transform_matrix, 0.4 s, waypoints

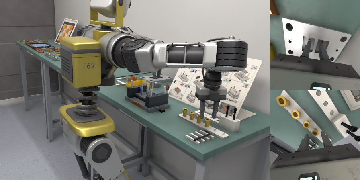R 368 -278 60, 0 0 -100, 90 -44 0, 41. L 590 381 24, 1 0 -100, 100 6 1, 28. Base. Camera -422 -959 488, 51 80 -32, 85 -52 4
right matrix: 0.440 0.898 0.003 0.368 0.898 -0.440 -0.003 -0.278 -0.002 0.004 -1.000 0.060; gripper: 0.041
left matrix: -0.063 0.998 0.006 0.590 0.998 0.063 -0.001 0.381 -0.002 0.006 -1.000 0.024; gripper: 0.028
base: 0.000 0.000 0.000

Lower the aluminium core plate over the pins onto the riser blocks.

right matrix: 0.440 0.898 0.002 0.368 0.898 -0.440 -0.003 -0.278 -0.002 0.004 -1.000 0.060
left matrix: -0.064 0.998 0.006 0.590 0.998 0.064 -0.001 0.381 -0.002 0.006 -1.000 0.024; gripper: 0.000
base: 0.000 0.000 -0.001
